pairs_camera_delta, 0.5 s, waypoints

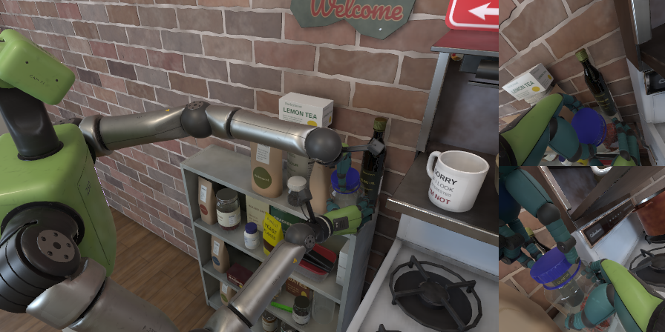R 278 100 933, 31 -28 91, 94 -6 -34, 84, tips 15 -3 125, 21 96 125, 4 97 125, -13 95 122, -28 93 108. L 249 28 874, 27 73 62, -27 68 -68, 65, tips 15 -8 125, 24 -88 126, 6 -87 125, -10 -43 56, -22 -42 51. Camera 1626, -5 -85 -53

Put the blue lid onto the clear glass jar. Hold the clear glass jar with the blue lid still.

R: position x=+0 y=-1 z=+0 grip=-15 thumb thumb_x=+3 thumb_y=+43 thumb_z=-3 index index_x=-1 index_y=-24 index_z=+1 middle middle_x=+0 middle_y=-13 middle_z=+0 ring ring_x=+1 ring_y=-7 ring_z=+1 little little_x=+0 little_y=+0 little_z=+0 | L: position x=+3 y=+8 z=+6 grip=-15 thumb thumb_x=+3 thumb_y=-42 thumb_z=-9 index index_x=-2 index_y=+23 index_z=-2 middle middle_x=+0 middle_y=+21 middle_z=-4 ring ring_x=+0 ring_y=+0 ring_z=+0 little little_x=+0 little_y=+0 little_z=+0
